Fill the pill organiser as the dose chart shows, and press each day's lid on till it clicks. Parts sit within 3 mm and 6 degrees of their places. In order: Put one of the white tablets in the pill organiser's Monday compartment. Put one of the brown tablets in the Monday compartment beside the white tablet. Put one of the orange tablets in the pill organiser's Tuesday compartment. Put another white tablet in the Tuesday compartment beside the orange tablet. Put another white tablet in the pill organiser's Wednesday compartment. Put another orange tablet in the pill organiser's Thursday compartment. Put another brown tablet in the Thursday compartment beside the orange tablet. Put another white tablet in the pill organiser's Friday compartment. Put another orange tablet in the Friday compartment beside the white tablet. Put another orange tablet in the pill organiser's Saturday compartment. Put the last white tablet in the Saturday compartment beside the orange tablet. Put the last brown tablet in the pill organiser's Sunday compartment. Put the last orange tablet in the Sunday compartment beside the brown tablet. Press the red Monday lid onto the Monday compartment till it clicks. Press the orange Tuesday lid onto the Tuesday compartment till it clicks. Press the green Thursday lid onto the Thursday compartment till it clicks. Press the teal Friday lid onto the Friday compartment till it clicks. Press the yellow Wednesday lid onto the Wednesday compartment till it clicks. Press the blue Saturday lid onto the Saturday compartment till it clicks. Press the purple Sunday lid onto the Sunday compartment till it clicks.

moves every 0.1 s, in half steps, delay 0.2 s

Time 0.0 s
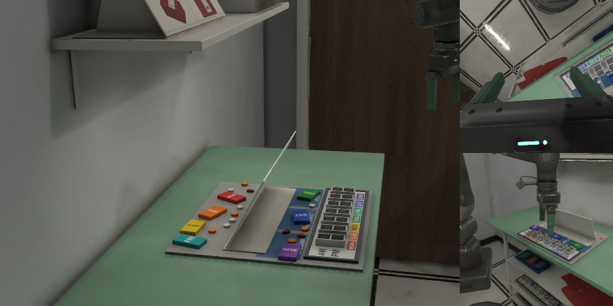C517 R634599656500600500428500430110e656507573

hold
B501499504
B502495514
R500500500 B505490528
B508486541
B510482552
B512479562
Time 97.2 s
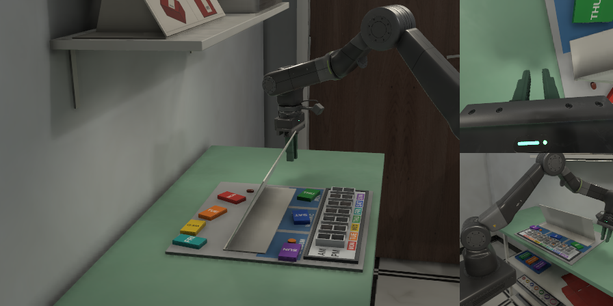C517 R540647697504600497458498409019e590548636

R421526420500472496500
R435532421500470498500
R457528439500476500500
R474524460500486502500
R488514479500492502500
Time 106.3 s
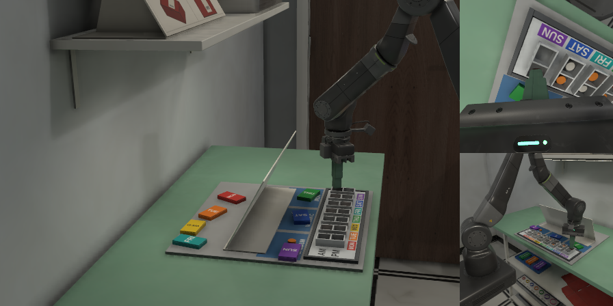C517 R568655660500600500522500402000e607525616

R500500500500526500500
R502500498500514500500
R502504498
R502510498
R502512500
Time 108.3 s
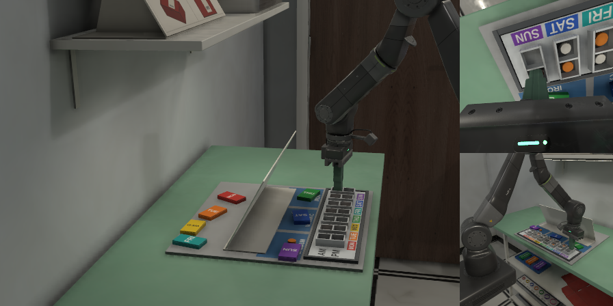C517 R569657660500600500460500408000e606526617

R498494498500468500500
hold
R502498498500496500500
hold
hold
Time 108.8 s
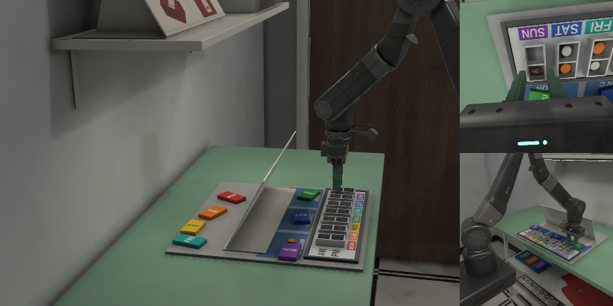C517 R568655660500600500476500403033e607525616

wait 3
R502494500
R500490498500500500494
R495488488500496502500
R490488473500490502500
R477490448500482504500
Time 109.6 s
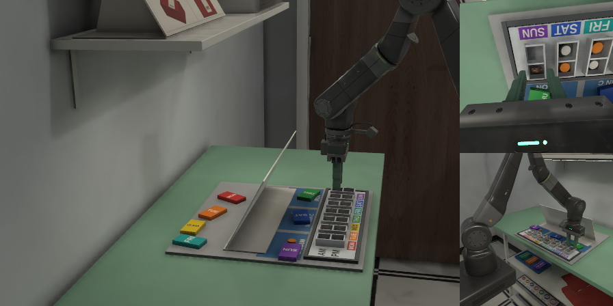C517 R568654660500600500477500403033e608524616

R466492427503474506500
R458494409501466508500
R451496402501464508500
R451498398499464510500
R451500398499462510500
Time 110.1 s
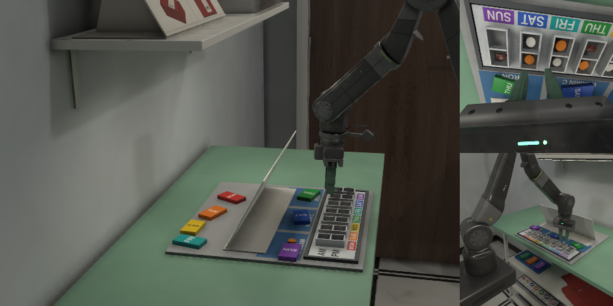C517 R559652642495600500500500400027e608521607

R451502398497462508500
R451502398497462508500
R449504398497462508500
R451506400495462508500
R454510404495464508500
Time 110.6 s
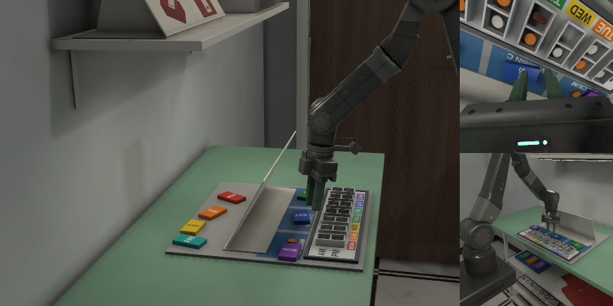C517 R546652614488599496535500406027e605521594

R456510413495468508500
R468510432497476506500
R478508454496482504500
R488506473
R495504488498496502500
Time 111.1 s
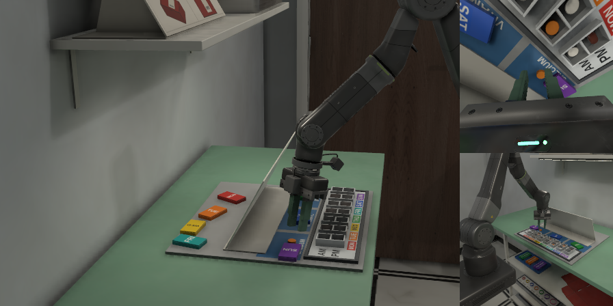C517 R535655592484598489560500420027e599524584

R500500496
hold
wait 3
R502510502
R502520502
R502522502
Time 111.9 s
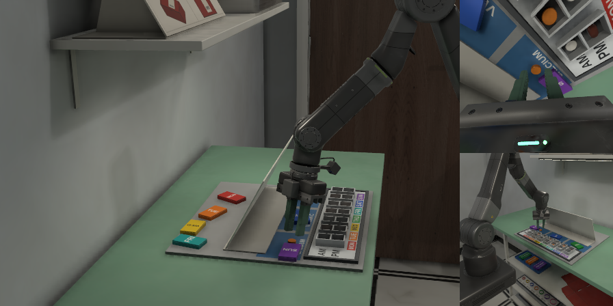C517 R533656589483598487562500422027e598525582

R502516500500498500496
R502510500
R500504500500500500500
hold
R502500500
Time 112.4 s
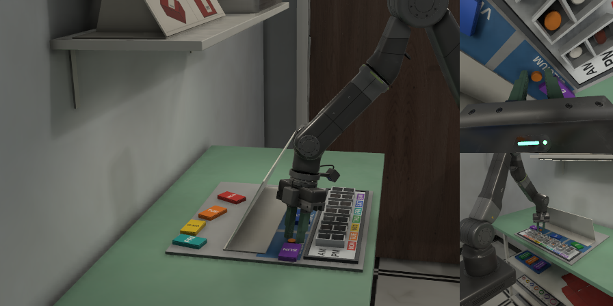C517 R533661589484598487563500422027e594527582

R502500500500500500497
hold
R502498502500500500497
hold
R502498500500500500497
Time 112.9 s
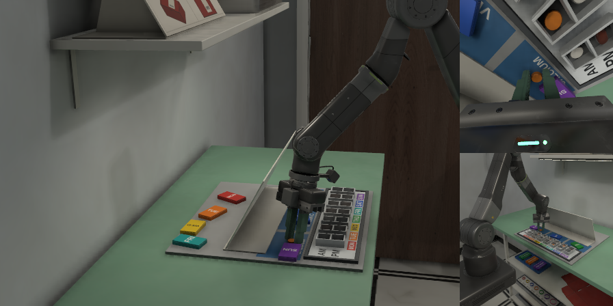C517 R533662589484598487563500422020e594528582

hold
hold
R502496500
R502486500
R502476504
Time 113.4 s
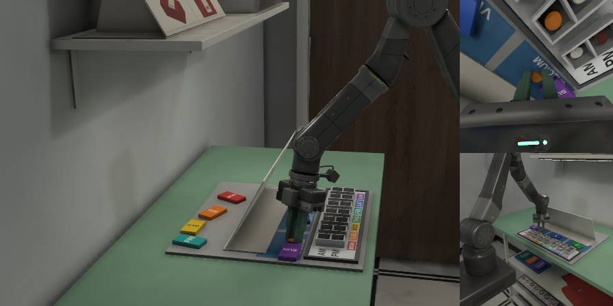C517 R533661589484598487563500422017e594528582

R507478513500498500500
R513484529500494500500
R521486554500486500500
R529486580500480500500
R539486599500478500500
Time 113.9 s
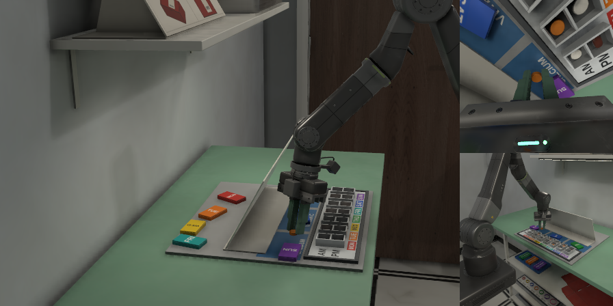C517 R535657594484598486566500425017e597525584

R543486609500474500500
R548488612500472500500
R552490610500474500500
R557494606502474500500
R561494603502472500500
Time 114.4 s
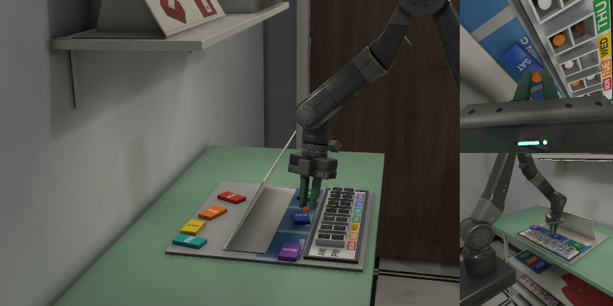C517 R545654622488598482581500442017e602524599

R565496601502472500500
R570498596500474500500
R575500584500476500500
R576502570502476500500
R564504547502482498500
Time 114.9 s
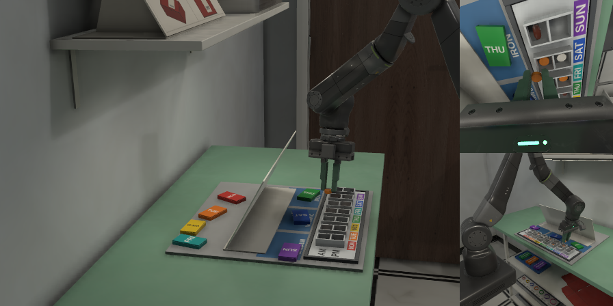C517 R563653650492598480593500464017e607524615

R549506528502488498500
R529504514502492500500
R514502505
R506500501
hold
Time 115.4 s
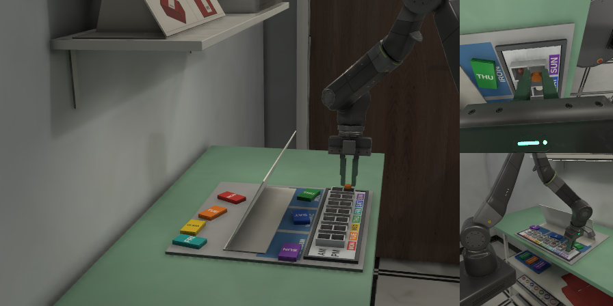C517 R575654660495598480597500476017e612525623

hold
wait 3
R500500496
hold
hold
hold
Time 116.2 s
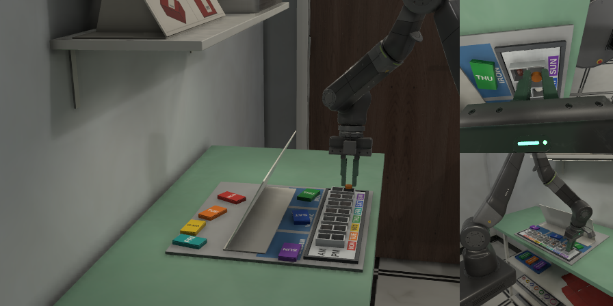C517 R576654660495598480597500476017e612525623

R502502498
R502506498
R502506498
R502502498500500500516
hold
hold
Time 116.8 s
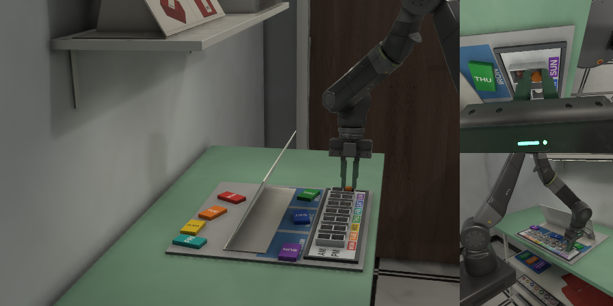C517 R576656660495598480597500476017e612525623

hold
hold
hold
hold
hold
hold
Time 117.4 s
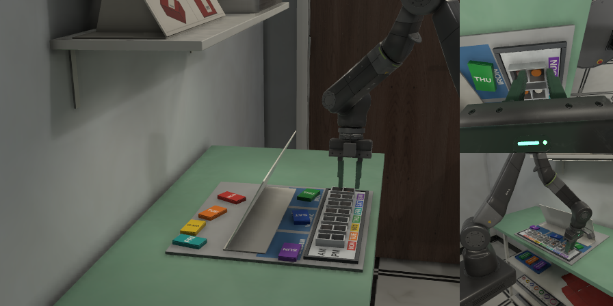C517 R576656660495598480597500476033e612525623

hold
R502498498500500500467
hold
hold
hold
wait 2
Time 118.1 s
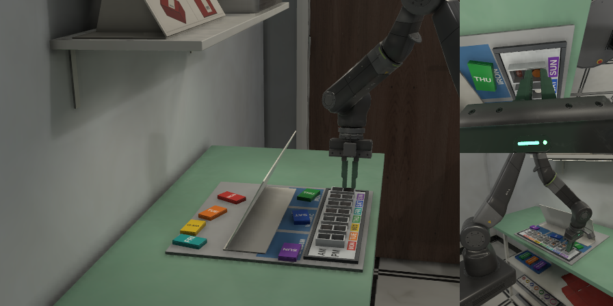C517 R576656660495598480597500476001e612525623

R502498498502500500500
R500496496506500499500
R499496494514500497500
R501498492522500494500
R501500490522500494500
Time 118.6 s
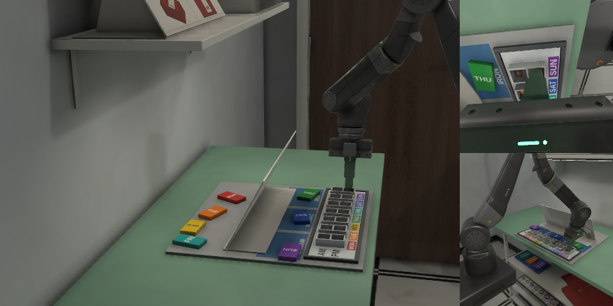C517 R576655659496598483597500476000e612525622

R501500492520500496500
R500500496514500497500
R500500496
R502506498502500500500
R502512498
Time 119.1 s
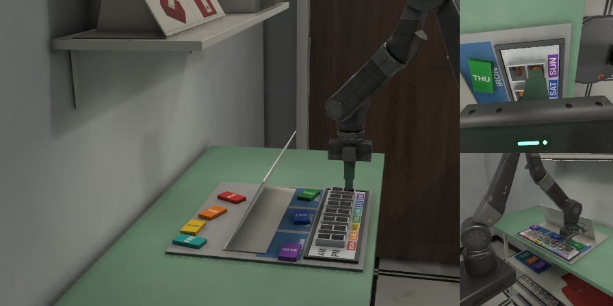C517 R576655658500600499597500476000e611522616

R502512498
R502510498
R502508500
R500506500
hold
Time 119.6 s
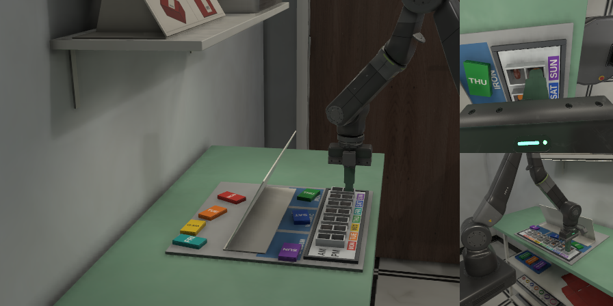C517 R576658658500600499597500476000e609524616

R500500502
hold
R502500504
R502500504
hold
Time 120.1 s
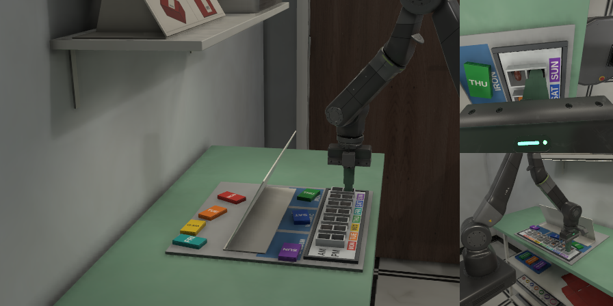C517 R576659658500600499597500476000e609524617

R500498500
R502494498
R502486498
R502480498
R502482498502500500533
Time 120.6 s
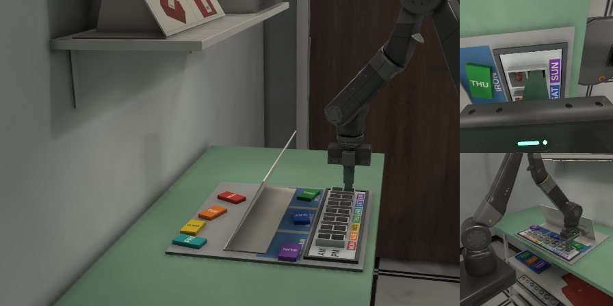C517 R576659659500600499597500476000e609524617

R502488496
R501494494
hold
hold
hold
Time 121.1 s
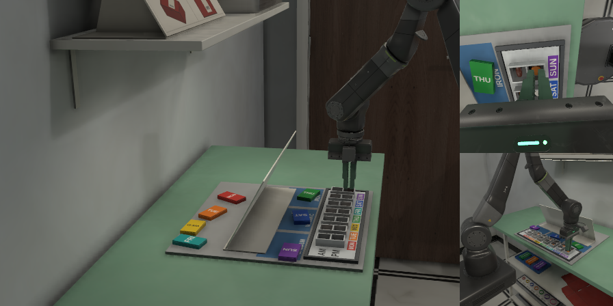C517 R576655658500600500597500476016e611522615

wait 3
R502494498
R500488500500500500540
R495484506498502502540
R488480519498506502540
R471470541494514504540
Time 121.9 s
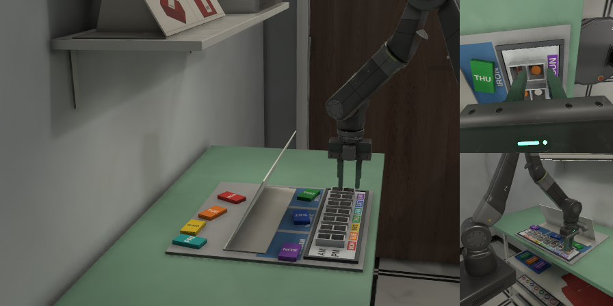C517 R576654658500600500597500476033e612522615

R453460562493522509540
R436458578491524509526
R425460583491522509500
R410464576492512505500
R399468565494498501500
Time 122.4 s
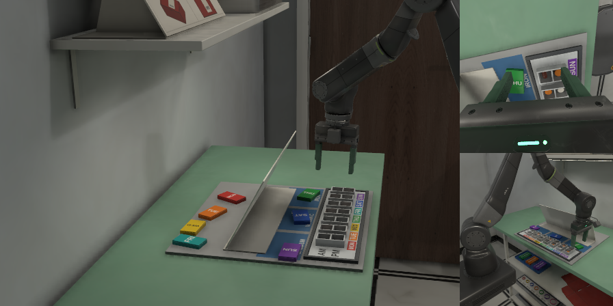C517 R565646671494600495593503462079e611524621

R390476550498486496500
R383484538501480492500
R377492523501480490500
R380500508503484492500
R394510483505498494500
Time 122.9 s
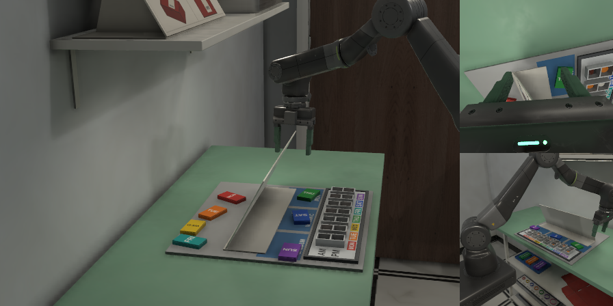C517 R537639688497599490594499465079e595541631

R408522456506514497500
R421534426508528499500
R432544409510536501500
R442548407510540503500
R452548414508538503500
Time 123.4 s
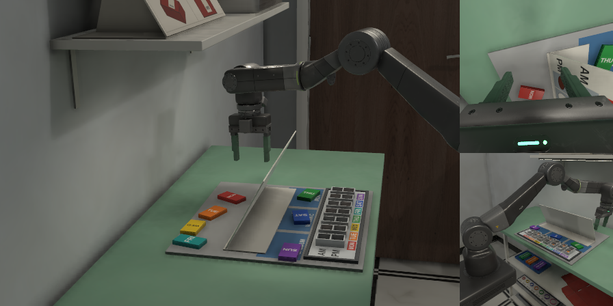C517 R509644680503600494592495461079e577559628

R466540435504528504500
R480530458502518502500
R490518479502512502500
R497508488
R500502496
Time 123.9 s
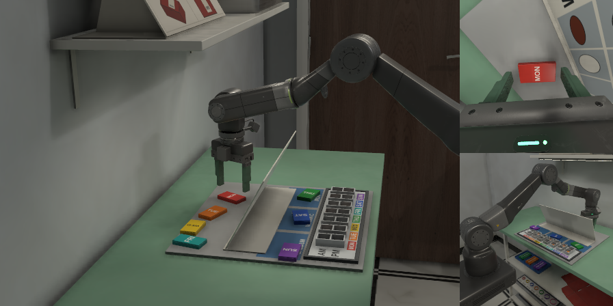C517 R497655661500600500577499436079e571561617

hold
hold
hold
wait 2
R504498500
hold
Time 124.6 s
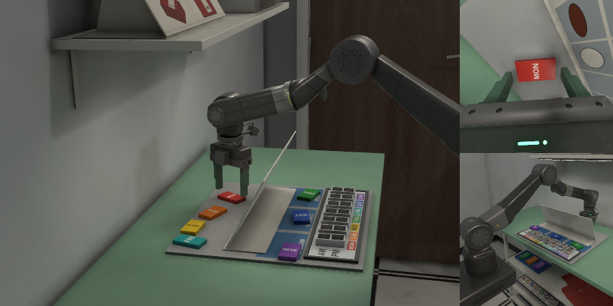C517 R497657659500600500575500434079e570561616

hold
hold
R500508500
R500518500500502500500
R500522500
R502516500
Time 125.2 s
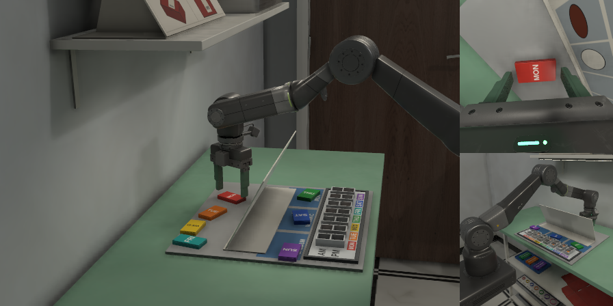C517 R497658660500600500575500434079e570561616

R502508498
R502504498500500500480
hold
hold
hold
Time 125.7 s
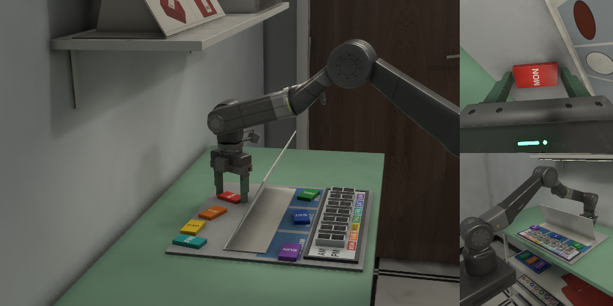C517 R497662660500600500575500434079e569563616

hold
hold
R502496500
R502484500
R502474498
R503468494500498502500
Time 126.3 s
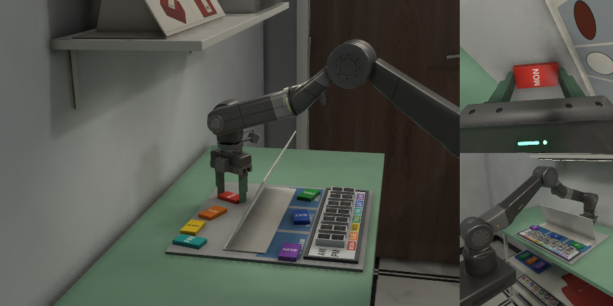C517 R497662660500600500575500434069e569564616

R509466487501498506500
R516446473503496510500
R522424458503494514500
R529406445504492518500
R533402439506490520500
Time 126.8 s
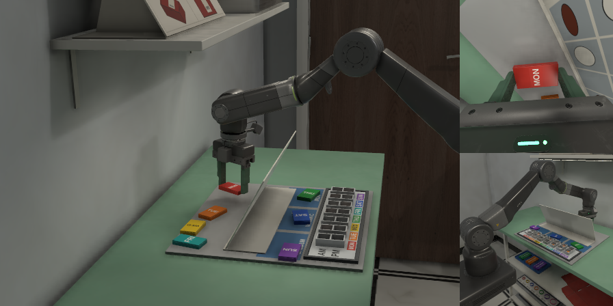C517 R498653657496600501576504435069e574554614

R537400435506488518500
R538402432505488516500
R542406432505488512500
R546414428503488506500
R556434427502486500500
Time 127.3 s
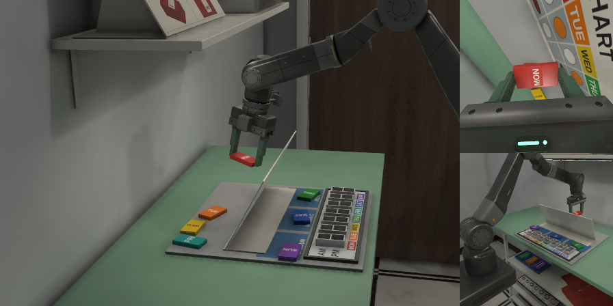C517 R506629642480598504579518442069e595529601

R566458424504484496500
R578488421504484496500
R585510418502484496500
R586530420502484496500
R582546423501484494500
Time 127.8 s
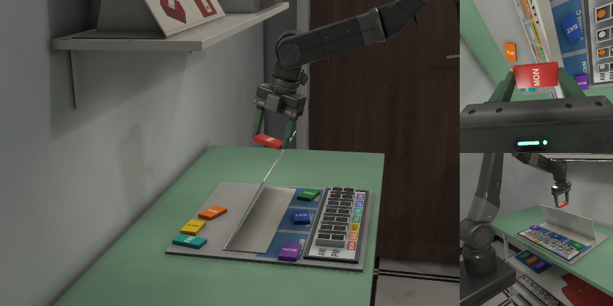C517 R521612623477597505586523454069e616515590

R570566426501486490500
R558578429499488486500
R547590434497488484500
R541594436496488482500
R537594443496490482500
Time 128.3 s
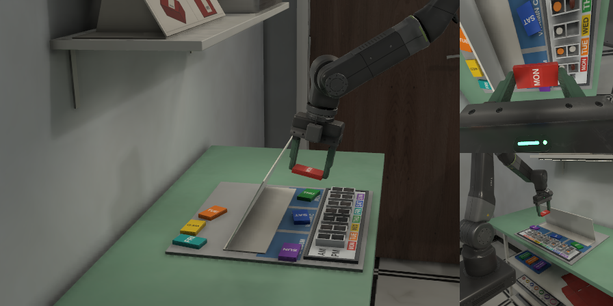C517 R543624602482598504593518467069e624512583

R532586449497492486500
R523568462497494490500
R516548477499496492500
R509528487
R503512494
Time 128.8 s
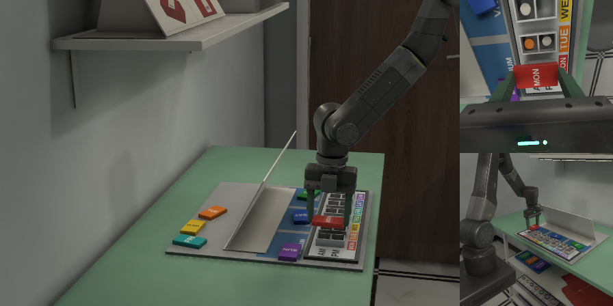C517 R553651585498600500597502476069e610518577

R502502500498500500500
R502500502
hold
hold
R502500500
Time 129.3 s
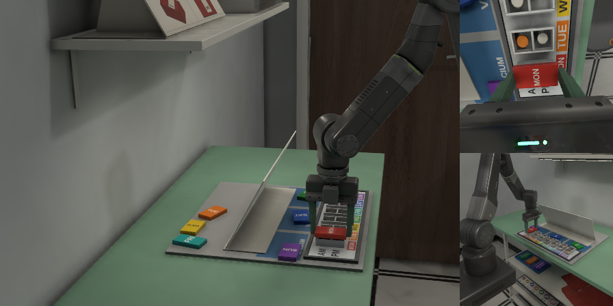C517 R554655583500600500597500477069e606520575

R502502502
R502504502
R502504500
R502504500
R502506500
hold
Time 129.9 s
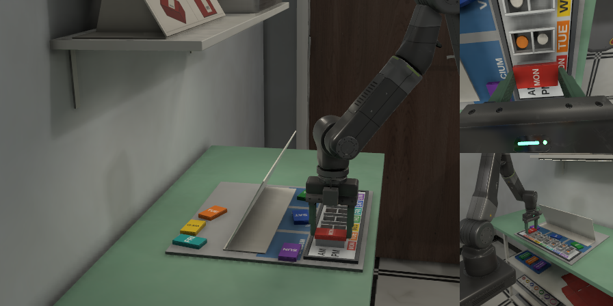C517 R554656583500600500597500477069e605520575

hold
R500496502
R500490502
R500492500
hold
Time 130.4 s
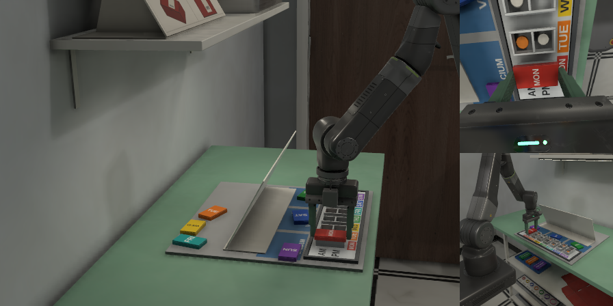C517 R554656584500600500597500477069e605521575

R502500500
R502502502
R502504502
R502506500
R502504500
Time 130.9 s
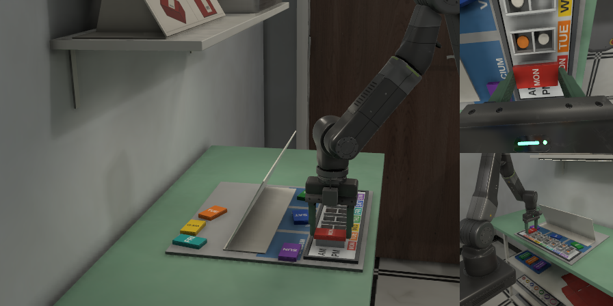C517 R554656584500600500597500477069e605521575

hold
hold
R502508500
R502516500
R502516500
R500518500
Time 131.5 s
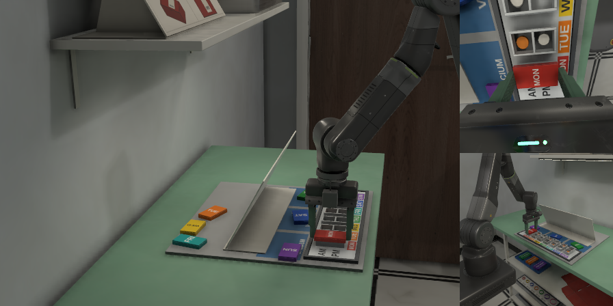C517 R554658584500600500597500477069e604521575

R500520500
hold
R500510500
R502502500500500500510
hold
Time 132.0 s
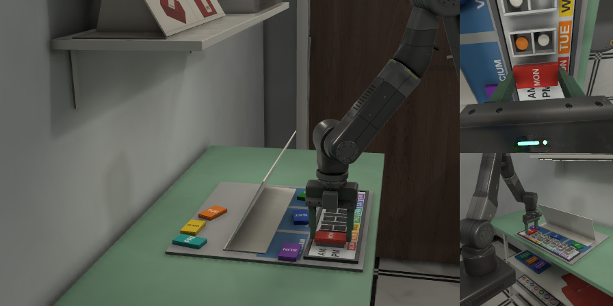C517 R554658584500600500597500477069e603522575

hold
R500500500
hold
hold
hold
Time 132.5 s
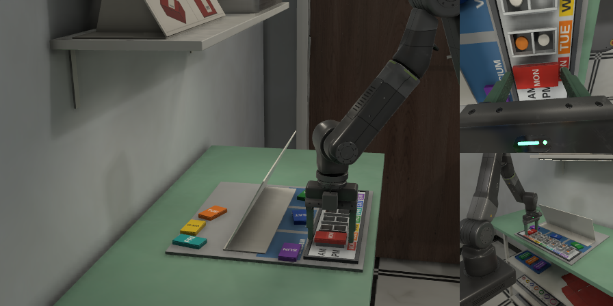C517 R554658583500600500597500477079e603522575

R502482500
R502464502
R498460504500508502500
R493464509500518502500
R481448518500538504500
R470426529499556508500
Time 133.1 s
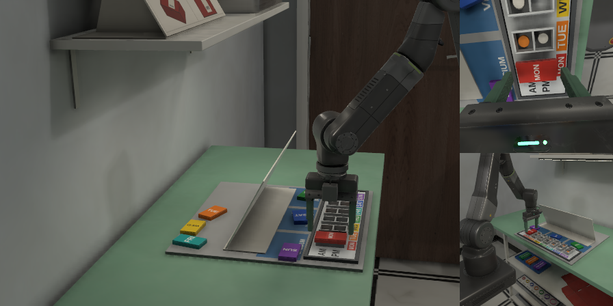C517 R553652584500600500597500475079e608519576

R463412535499570510500
R457410542497580510500
R451412542495582512500
R448416545495584510500
R440424549495584508500
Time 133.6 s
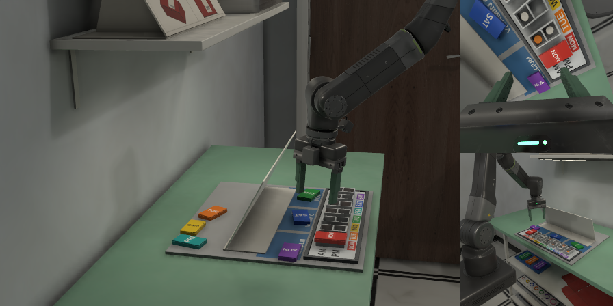C517 R546635590494600501575505434079e618514581

R430438552493582509500
R419464557492576505500
R411492560492568503500
R413528560494556501500
R419556557494544501500
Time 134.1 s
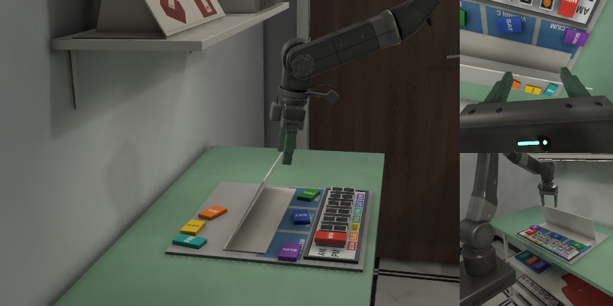C517 R529615603486599503505504400079e615515585

R424576555496534498500
R428584552496528494500
R430588550495524492500
R432588550497522492500
R438586545497520492500
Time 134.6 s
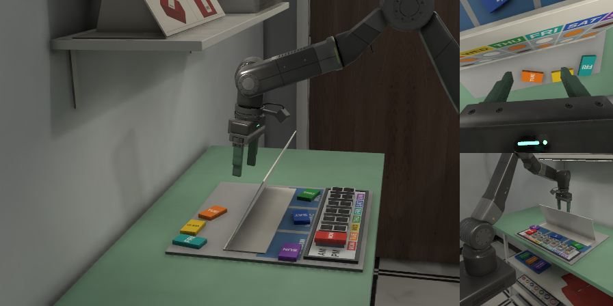C517 R503630620491600503459499409079e589532593

R447582539497518492500
R460566529497512494500
R473546518498508496500
R487524509
R496512504500502500500
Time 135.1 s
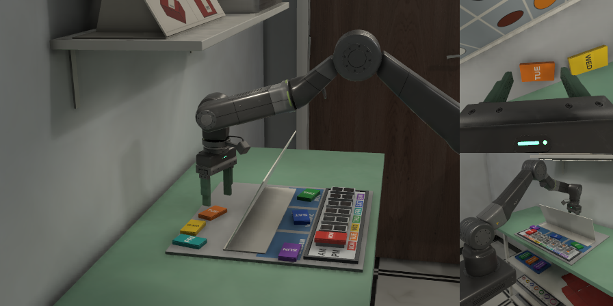C517 R487653632500600500443500418079e568558600

hold
hold
hold
R500510500
R500520498
R500520498
